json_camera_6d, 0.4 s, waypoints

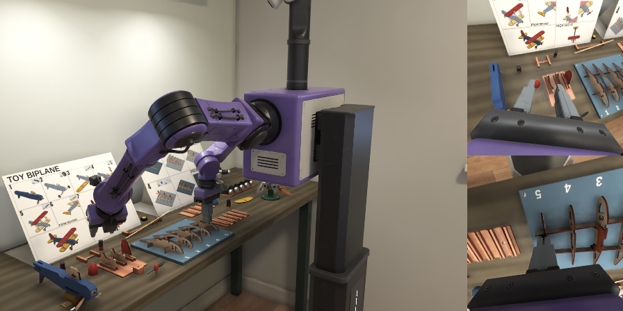R -97 232 1561, -1 97 23, -56 19 -81, 2. L -369 207 1191, -37 55 75, 86 -11 50, 40. Base. Camera 628, 1 -97 -22
{"right": {"position": [-0.097, 0.232, 1.561], "rotation": [0.827, 0.136, -0.545, -0.562, 0.186, -0.806], "gripper": 0.002}, "left": {"position": [-0.369, 0.207, 1.191], "rotation": [-0.357, -0.826, 0.436, 0.860, -0.108, 0.499], "gripper": 0.040}, "base": [0.000, 0.000, 0.000]}

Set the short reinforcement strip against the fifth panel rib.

{"right": {"position": [-0.097, 0.234, 1.561], "rotation": [0.827, 0.137, -0.545, -0.562, 0.185, -0.806], "gripper": 0.020}, "left": {"position": [-0.369, 0.207, 1.191], "rotation": [-0.357, -0.826, 0.436, 0.860, -0.108, 0.499], "gripper": 0.040}, "base": [0.000, 0.000, 0.000]}
